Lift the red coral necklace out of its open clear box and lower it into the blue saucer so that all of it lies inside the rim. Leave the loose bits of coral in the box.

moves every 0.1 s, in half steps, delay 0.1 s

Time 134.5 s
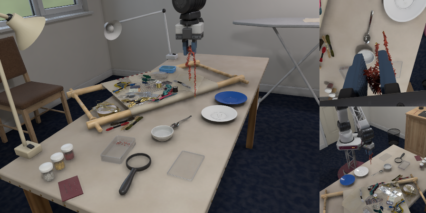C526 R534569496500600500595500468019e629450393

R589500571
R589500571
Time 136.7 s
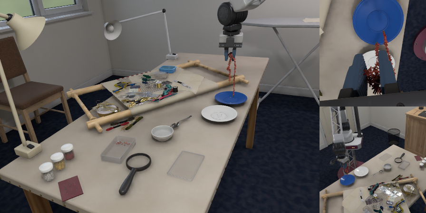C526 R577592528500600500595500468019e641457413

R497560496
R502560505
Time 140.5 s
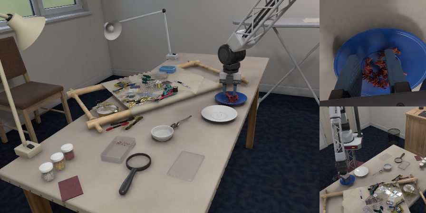C526 R580632533500600500595500468035e633475432

R500470500
R500452500
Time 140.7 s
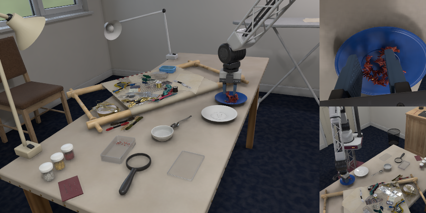C526 R580629534500600500595500468035e634474431

R498436495
R492424480
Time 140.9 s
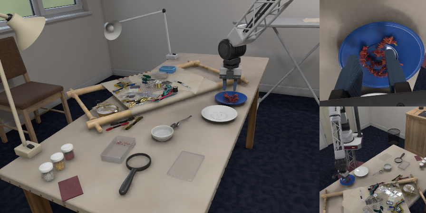C526 R580623533500600500595500468035e635471428

R486424461
R481438445
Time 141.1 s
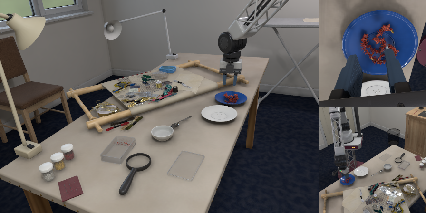C526 R579615529500600500595500468035e636466423

R480454442
R485470451
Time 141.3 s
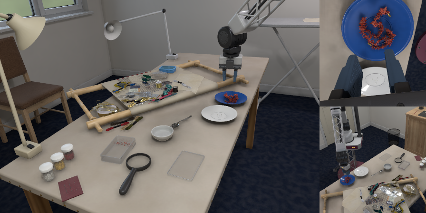C526 R576609522500600500595500468035e637462417

R491482470
R496492487
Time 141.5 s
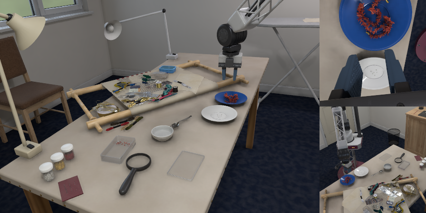C526 R576608520500600500595500468035e637460414

hold
hold
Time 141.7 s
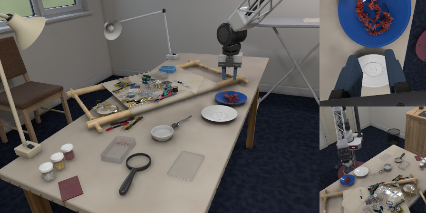C526 R575607519500600500595500468035e637460414

R500500500
hold
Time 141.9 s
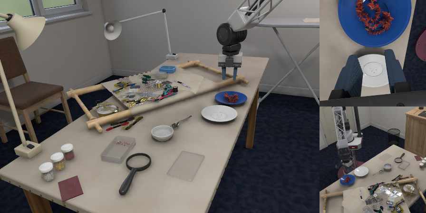C526 R575607519500600500595500468035e637460414

hold
hold
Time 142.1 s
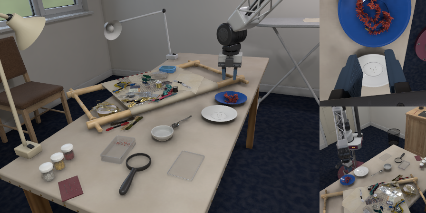C526 R575607519500600500595500468035e637460414

hold
hold
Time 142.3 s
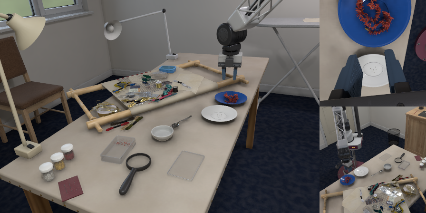C526 R575607519500600500595500468035e637460414

done
